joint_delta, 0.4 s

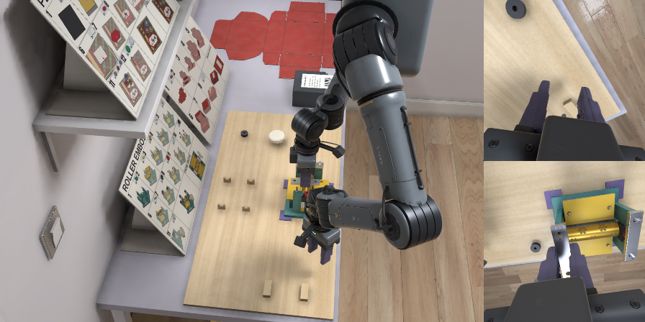R joints -4 12 -74 100 29 -88 44, 148 45 158, 0 0 -100, 4 -100 0, 17. L joints -31 45 -39 109 -14 -56 -67, 95 245 88, 0 1 -100, -71 71 1, 40. Torso joints 786. Base. Camera 108 1310 1498, 12 -70 -71, -99 -14 -3

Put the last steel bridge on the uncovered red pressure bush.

R497494489484514513522483 B500500500
